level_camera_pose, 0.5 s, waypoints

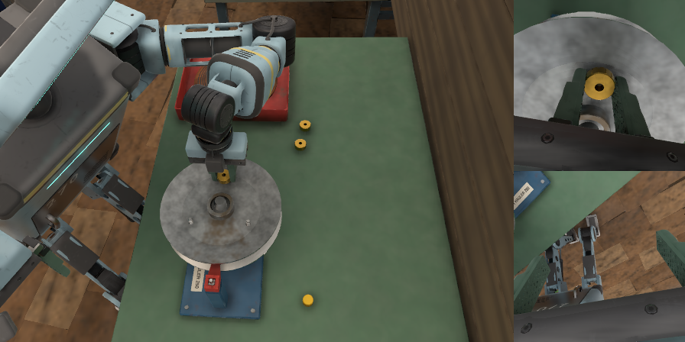R -329 527 144, 0 100 0, -49 0 -87, 110. L -112 730 472, 0 100 0, 100 0 -10, 27. Base. Camera 882, -5 84 55, 100 6 0
R418632286500600500451500413110 L472683368500600500600500490027 B500500500

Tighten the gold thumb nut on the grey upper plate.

L472683368500600500600500503042
